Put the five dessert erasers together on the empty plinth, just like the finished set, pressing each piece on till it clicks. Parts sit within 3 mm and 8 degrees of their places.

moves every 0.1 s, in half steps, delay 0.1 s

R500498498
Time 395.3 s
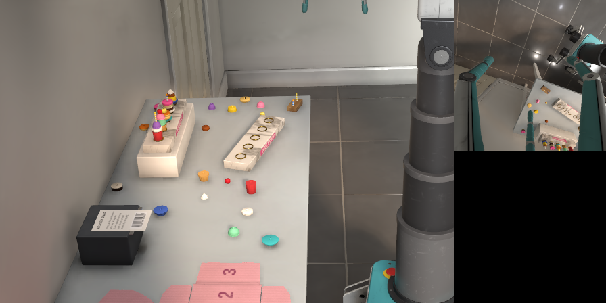C529 R566680768500600500473500404175t500404700i583548700m417548700e654621765

R500498496
R496500492498498502500
R490502482494496504500
R479506470490492508500
R469510459486488512500
R459512447482486518500
R449512433476482522500e498524490
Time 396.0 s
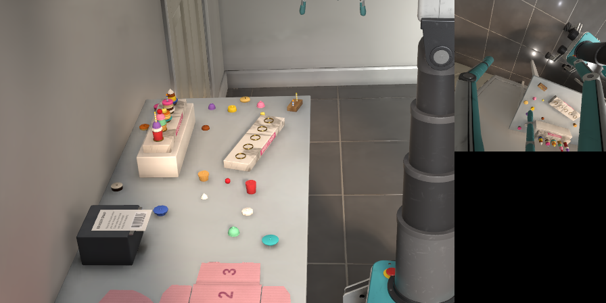C529 R563681764497600496476495403175t500404700i583548700m417548700e653622765

R438510419473480527500e494526490
R428508407467478531500e492526492
R418502396463478537500e490536488
R410494386461478543500e488542484
R402482378457478547500e486546484
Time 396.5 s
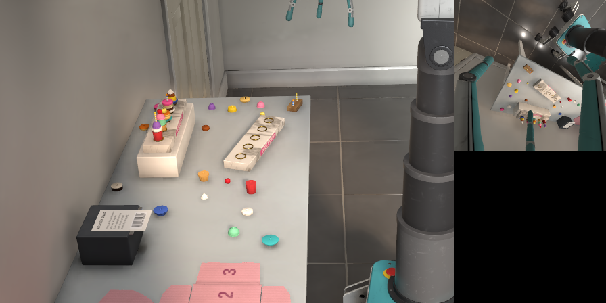C529 R550683748481595475492474404175t500404700i583548700m417548700e651626764

R393468372455480553500e482548482
R387454370451484555500e478552480
R383442372449490559500e474554479
R380428380447496559500e470556479
R376420390447502561500e466558477
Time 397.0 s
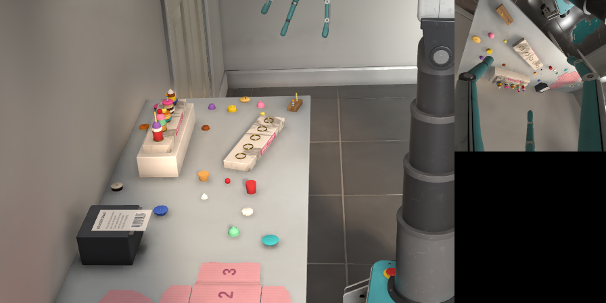C529 R527676721457572445518448417175t500404700i583548700m417548700e646634762

R372414406447510559500e459558475
R368416421449518555500e453558475
R367422439449526549500e447558473
R365436457449536539500e443558471
R368454477446544525500e443558467
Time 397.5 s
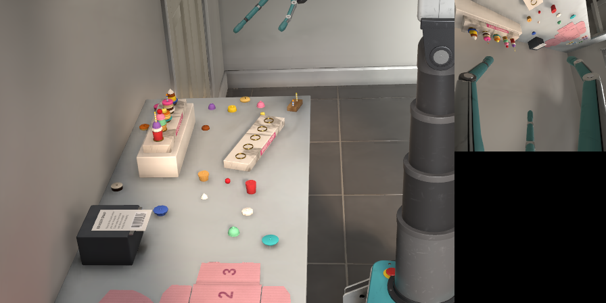C529 R497656701432524431538432438175t500404700i583548700m417548700e634647758

R378478494440548507500e449556463
R396506514430548487500e461554459
R419530530417546470500e479552454
R443552541405542458500e499550448
R467566549395536450500e515548446
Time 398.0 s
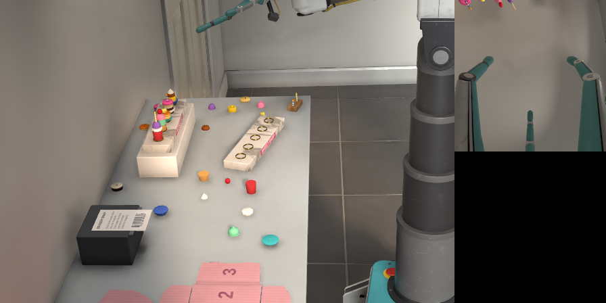C529 R475651703414500449524412460175t500404700i583548700m417548700e626655753

R485582550387532446500e527546443
R497594548383530444500e531542443
R499606536385528444500e527538445
R496616512393526442500e513534450
R481622468409516436500e485532460
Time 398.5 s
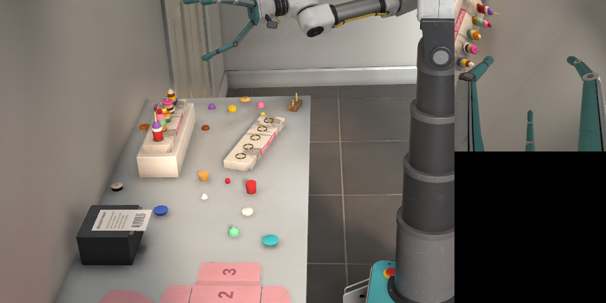C529 R470670715404502471486409540175t500404700i583548700m417548700e630665740

R462616417437500433500e444526477
R449594373471482435500e406514498
R451572349501464442500e382500514
R463548351523454450500e372484527
R481534364535446457500e373472535
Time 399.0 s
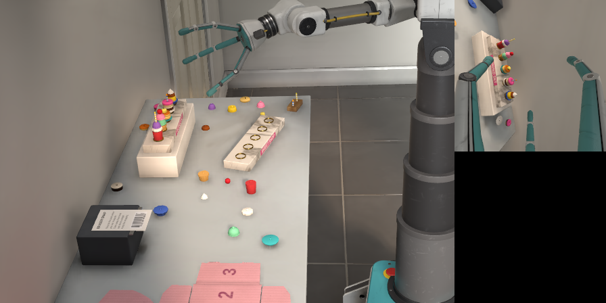C529 R463691700411528465455439565175t500404700i583548700m417548700e618669737

R500524380541442461500e377462536
R518520396545440465500e381454536
R532516411545438467500e385448534
R545512429547438469500
R551508447545438471500
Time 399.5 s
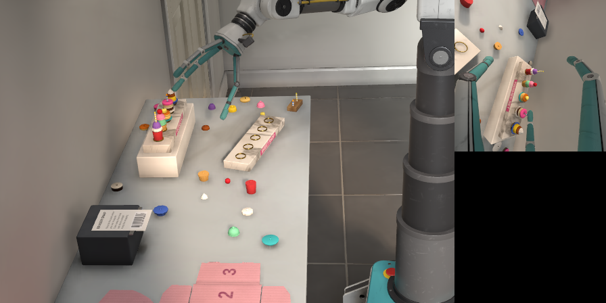C529 R464699675439560448422443525175t500404700i583548700m417548700e594663742

R557504465545438473500
R562500483545440473500
R564494499543442473500e418434520
R564490513543444473500e424432519
R562484525540448475500e430432517
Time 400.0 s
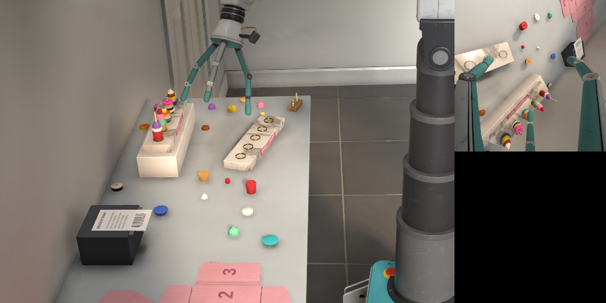C529 R477702668474584453413459474175t500404700i583548700m417548700e576652746

R559482533538450475500e438436515
R555478539536454477500e446438513
R551474543534458479500e452442511
R545472543532462479500e458446509
R541470543528466481500e462450507
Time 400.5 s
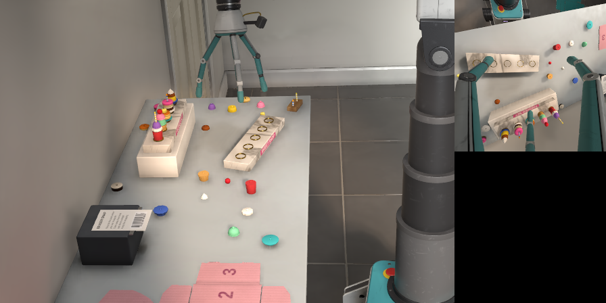C529 R491700676501596473423483439175t500404700i583548700m417548700e564639749

R535472541526470481500e468456507
R531472537522476484500e476462506
R527474533520480486500e480468504
R521476528516484490500e484472504
R516482522512486492500
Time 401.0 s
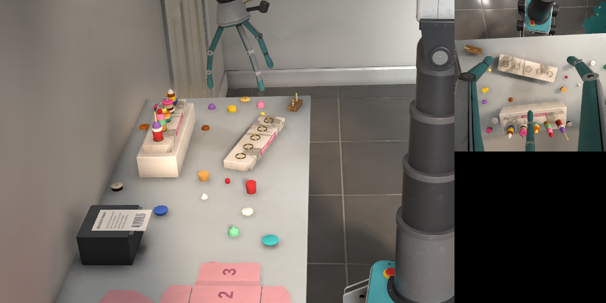C529 R498695686516598491436503423175t500404700i583548700m417548700e558631750

R510488514508490494500
R506490508
hold
hold
hold
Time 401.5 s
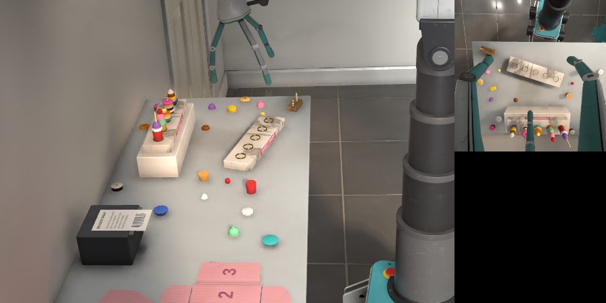C529 R501693690521598497442510420175t500404700i583548700m417548700e556628750

hold
hold
R502498496
R502496494
hold
hold
hold
R502498498
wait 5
B501501504
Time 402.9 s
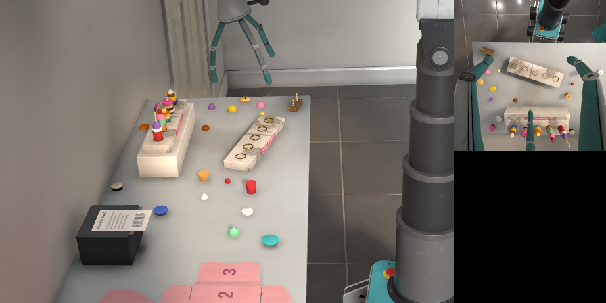C529 R501692689521598497442510420175t500404700i583548700m417548700e556628750

B504502515
B508505531
B512507547
B515510560
B517511568
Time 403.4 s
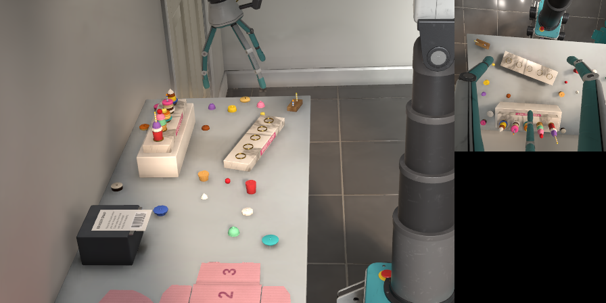C529 R494692681521598499448510415175t500404700i583548700m417548700e543628745

B518512572
B518512571
B516511565
B514509556
B510506543
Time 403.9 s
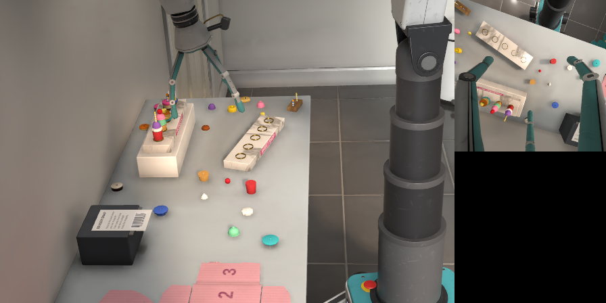C529 R476692647521598504471511405175t500404700i583548700m417548700e508628722

B506504526
B502501510
hold
hold
hold
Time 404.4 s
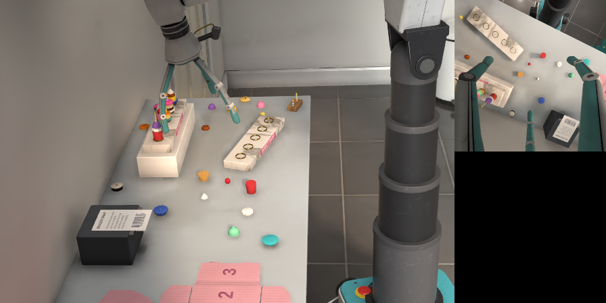C529 R472692635520598506479510403175t500404700i583548700m417548700e497628714

hold
hold
hold
hold
hold
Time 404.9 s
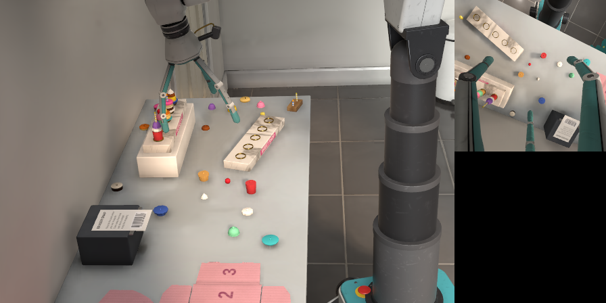C529 R472692636520598506479510403175t500404700i583548700m417548700e497628714

hold
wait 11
R508502498500502502500t500505500i495497500m505497500
R512506496500504502500t500511500i490495500m510495500e500492510
R516510494500504502500t500512500i490494500m510494500e498486512
R518512494500506502500t500511500i491495500m509495500e498484512
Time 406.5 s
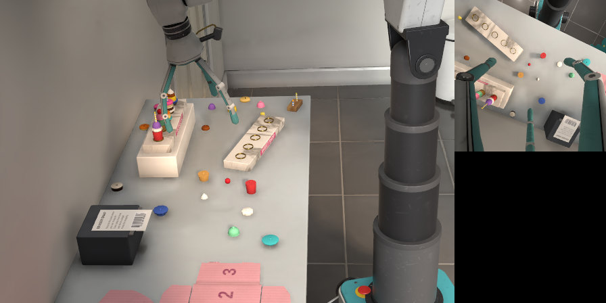C529 R473693635520598506478510403161t500413700i575544700m425544700e498628714

R522522492500508504500t500511500i491494500m509494500e504498512
R530536489500512506500t500511500i491494500m509494500
R536546487500514508500t500511500i491495500m509495500
R538552487498514508500t500511500i490495500m510495500
R538556485498516508500t500511500i490495500m510495500
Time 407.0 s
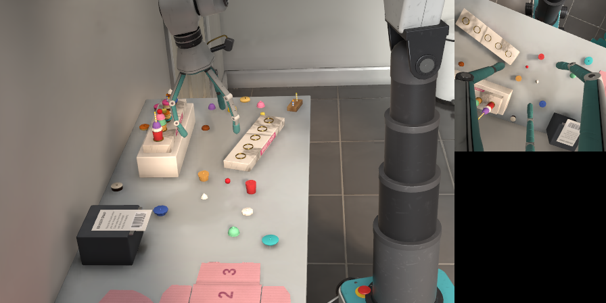C529 R478700633516599504470509405122t500433700i559534700m441534700e499630716

R540560487498516508500t500511500i490494500m510494500
R540562485498516508500t500511500i490494500m510494500
R540564487500516510500t500511500i490494500m510494500
R540566487500518510500t500512500i490494500m510494500
R538566487500518510500t500512493i490494496m510494496
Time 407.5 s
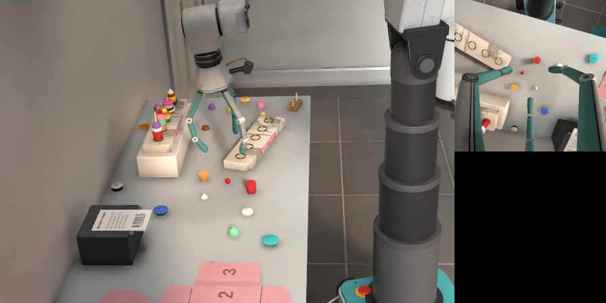C529 R485713631511599502459507409084t500452700i542525700m458525700e504637716

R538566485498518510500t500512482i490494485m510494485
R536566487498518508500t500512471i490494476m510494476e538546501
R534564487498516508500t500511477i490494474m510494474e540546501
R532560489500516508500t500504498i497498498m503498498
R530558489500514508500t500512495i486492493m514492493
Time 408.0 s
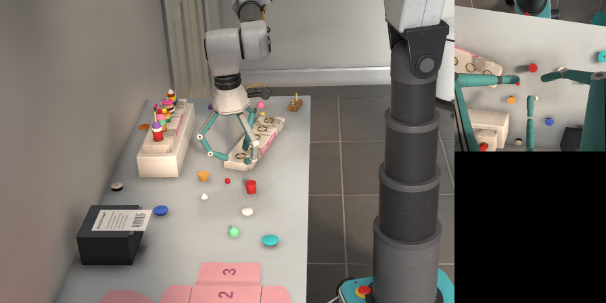C529 R490725629506600501449504414045t500471670i525514672m475514672e510645716

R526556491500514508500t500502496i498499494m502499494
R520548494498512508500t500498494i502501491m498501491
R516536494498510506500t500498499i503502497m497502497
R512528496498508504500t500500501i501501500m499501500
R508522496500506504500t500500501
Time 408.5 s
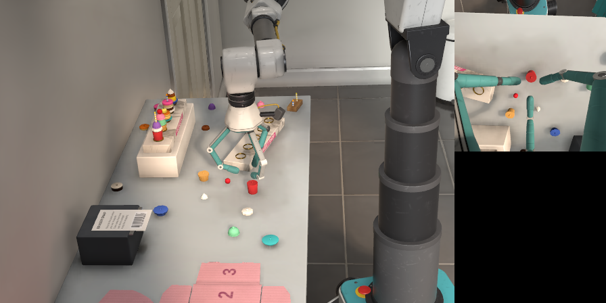C529 R494735628501600500442501419039t500474667i523513667m477513667e515651715

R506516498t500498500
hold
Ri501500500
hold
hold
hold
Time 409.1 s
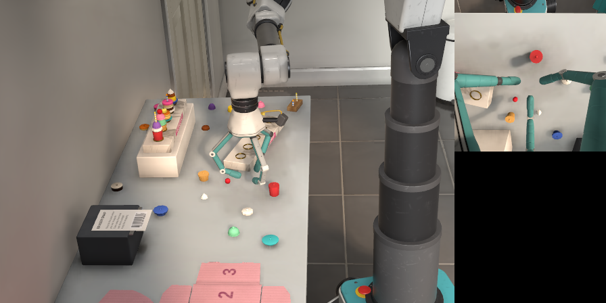C529 R495738627500600500440500420041t500473667i523513668m477513668e517653715

R502498498
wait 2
R514498494
R528498489
R552498481
R566496477
R568496477
R558498481
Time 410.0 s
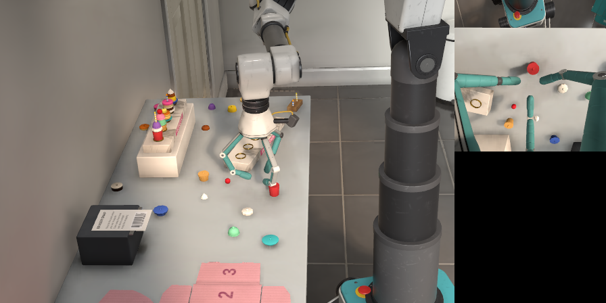C529 R504738624500600500440500420041t500473667i523513668m477513668e519656713

R536498485
R520498492
hold
hold
hold
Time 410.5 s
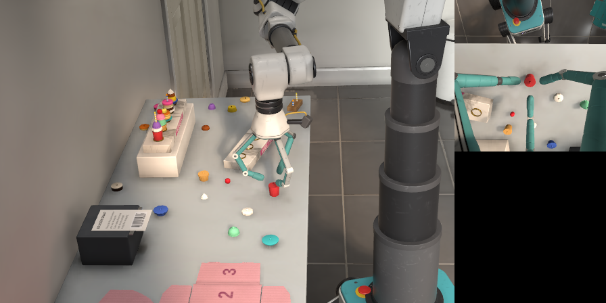C529 R508738623500600500440500420041t500473667i523513668m477513668e521658712

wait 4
R502516500
R502534500
R502542500
R502536498e504504498
R500532498
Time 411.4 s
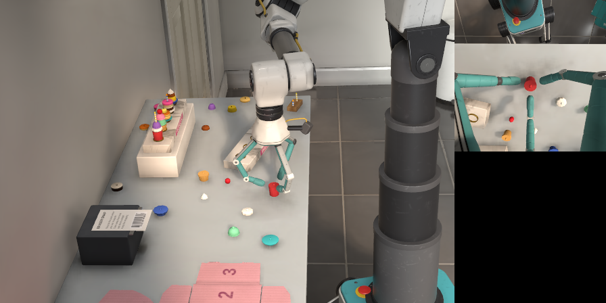C529 R508743623500600500440500420041t500473667i523513668m477513668e522659712

R500528498
R502520498
hold
hold
R502500498
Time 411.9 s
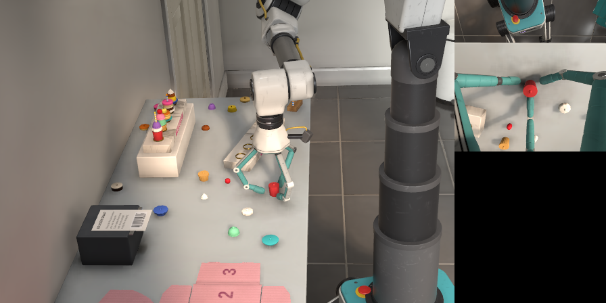C529 R508747623500600500440500420041t500473667i523513668m477513668e522659711

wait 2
R502500498
R502502498
R502506498
R502508500
R502508500
R502498498
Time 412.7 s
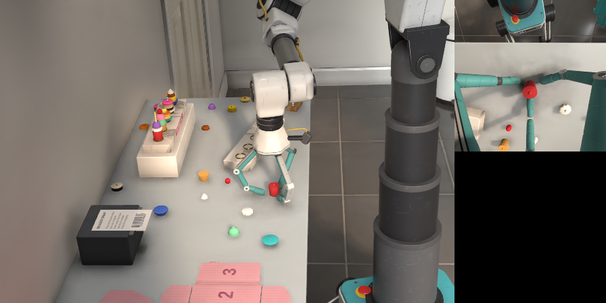C529 R508748623500600500440500420041t500473667i523513668m477513668e523660711

Rt500500501m499500500
hold
hold
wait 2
R502498500t500501500i499500500m501500500
R502488500t500505500i495498500m505498500
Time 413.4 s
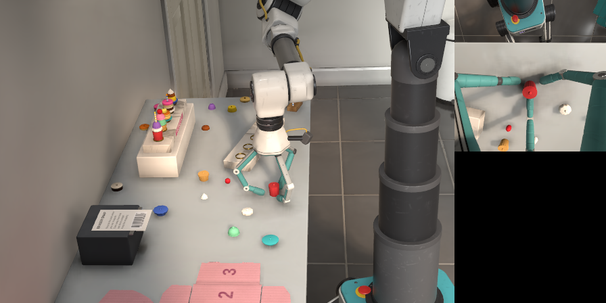C529 R508748623500600500440500420041t500473668i523513668m477513668e523660711

R502478500t500505500
R502478500t500505500i496497500m504497500
R502484500500502500500t500505500i496497500m504497500
Rt500505500i496497500m504497500
Rt500505500i496498500m504498500
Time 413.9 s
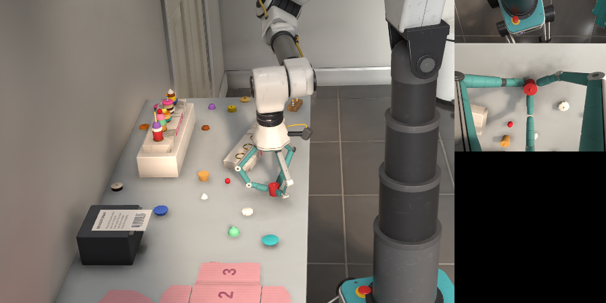C529 R508745623500600500440500420025t500481668i517509667m483509668e522659712

Rt500505500i496498500m504498500
Rt500501499i499499499m501499499
R500492500t500503497i496497497m504498497
R500478502t500504496i494496496m506496496
R492460516500498500500i494497497m506497497
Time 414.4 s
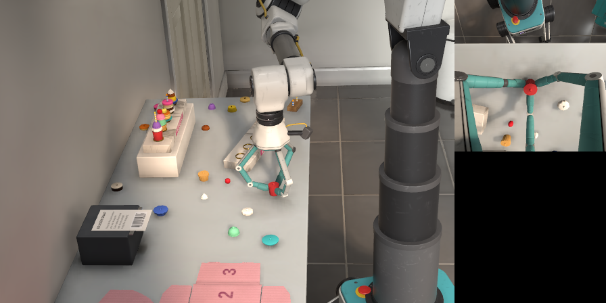C529 R508745623500600500439500421020t500484667i515508667m486508667e522659712

R481444540t500504498
R467434571500496500500m505497498
R456430595500494500500t500503499
R450432611
R444434617500494500500e506414604
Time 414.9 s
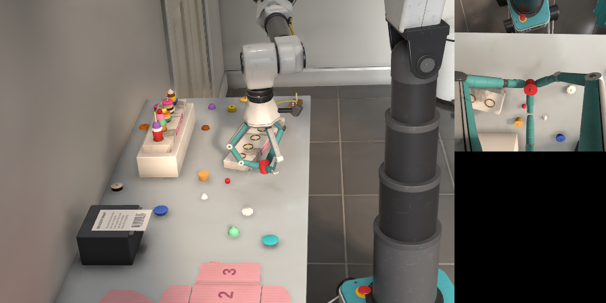C529 R503734634500600500441500419020t500484666i514508667m486508667e521653721

R446442617500494500500e512414600
R446452613e516416590
R456470597502496500500
R467490573
R481502544
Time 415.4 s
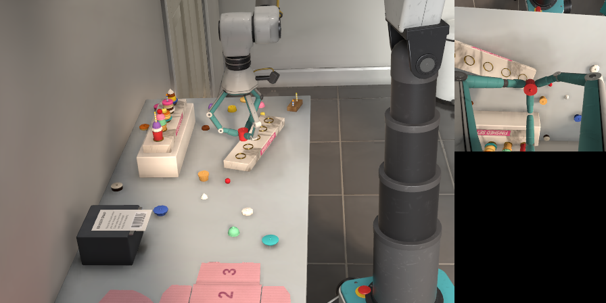C529 R492724657500600500444500417020t500484667i514508667m486508667e523637740

R490506522502498500500
hold
hold
hold
hold
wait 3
